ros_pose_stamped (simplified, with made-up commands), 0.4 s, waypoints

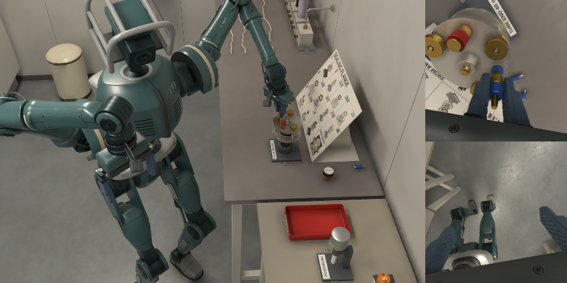R 388 -278 543, 0 0 -100, 0 -100 0, 110. L 203 510 194, 0 25 -97, -100 -1 -1, 17. Base. Camera 1047 -600 1337, -54 48 -69, 68 73 -3
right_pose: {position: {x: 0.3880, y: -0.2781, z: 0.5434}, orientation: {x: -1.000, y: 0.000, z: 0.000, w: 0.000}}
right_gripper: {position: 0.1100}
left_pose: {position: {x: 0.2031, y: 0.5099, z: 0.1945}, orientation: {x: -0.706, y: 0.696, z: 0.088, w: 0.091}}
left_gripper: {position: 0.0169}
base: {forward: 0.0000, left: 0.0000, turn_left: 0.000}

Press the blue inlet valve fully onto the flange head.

right_pose: {position: {x: 0.3879, y: -0.2782, z: 0.5433}, orientation: {x: -1.000, y: 0.000, z: 0.000, w: 0.000}}
left_pose: {position: {x: 0.2037, y: 0.5104, z: 0.1774}, orientation: {x: -0.706, y: 0.696, z: 0.089, w: 0.091}}
left_gripper: {position: 0.0000}
